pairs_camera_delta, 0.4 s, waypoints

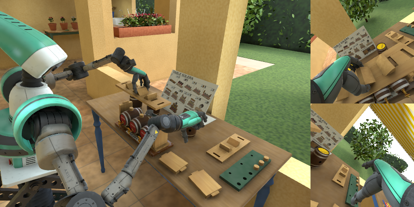R 163 108 830, 46 63 63, 66 -72 23, 96, tips 15 -12 123, 24 104 125, 6 106 126, -10 40 66, -22 40 59. L -75 -75 1082, 7 93 37, -78 28 -55, 54, tips 15 -13 125, 21 -82 126, 4 -82 126, -13 -82 122, -28 -77 109. Base. Camera 712, 2 -90 -44

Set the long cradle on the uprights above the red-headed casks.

R: position x=+0 y=+0 z=+0 thumb thumb_x=+0 thumb_y=+0 thumb_z=+0 index index_x=+0 index_y=+2 index_z=+0 middle middle_x=+0 middle_y=+0 middle_z=+0 ring ring_x=+0 ring_y=+0 ring_z=+0 little little_x=+0 little_y=+0 little_z=+0 | L: position x=+2 y=+61 z=+29 rotation rx=-1.0 ry=-0.4 rz=+0.8 grip=-15 thumb thumb_x=+0 thumb_y=-31 thumb_z=-7 index index_x=+0 index_y=+18 index_z=-2 middle middle_x=+1 middle_y=+10 middle_z=-2 ring ring_x=+0 ring_y=+4 ring_z=+0 little little_x=+0 little_y=+0 little_z=+0 | base forward=+0 left=+0 turn_left=+0.0
